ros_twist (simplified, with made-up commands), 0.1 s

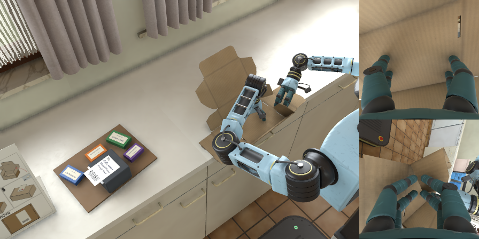R 445 -130 36, -33 77 -54, -21 50 84, 5, tips 18 -11 131, 19 11 131, -19 10 131, -19 -11 131. L 481 20 14, 0 0 -100, 21 98 0, 112, tips 19 66 131, 19 -66 131, -19 -66 130, -19 66 131. Base. Camera -144 752 1119, 56 -34 -76, -57 -82 -5

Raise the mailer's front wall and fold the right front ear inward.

right_twist: {linear: {x: 0.005, y: 0.036, z: 0.007}, angular: {x: 0.00, y: 0.00, z: 0.00}}
right_gripper: {position: 0.006}
right_thumb: {thumb_x: 0.000, thumb_y: 0.000, thumb_z: 0.000}
right_index: {index_x: 0.000, index_y: 0.000, index_z: 0.000}
right_middle: {middle_x: 0.000, middle_y: 0.000, middle_z: 0.000}
right_ring: {ring_x: 0.000, ring_y: 0.000, ring_z: 0.000}
left_twist: {linear: {x: 0.000, y: 0.000, z: 0.000}, angular: {x: 0.00, y: 0.00, z: 0.00}}
left_gripper: {position: 0.100}
left_thumb: {thumb_x: 0.000, thumb_y: 0.000, thumb_z: 0.000}
left_index: {index_x: 0.000, index_y: 0.000, index_z: 0.000}
left_middle: {middle_x: 0.000, middle_y: 0.000, middle_z: 0.000}
left_ring: {ring_x: 0.000, ring_y: 0.000, ring_z: 0.000}
cmd_vel: {linear: {x: 0.000, y: 0.000}, angular: {z: 0.00}}
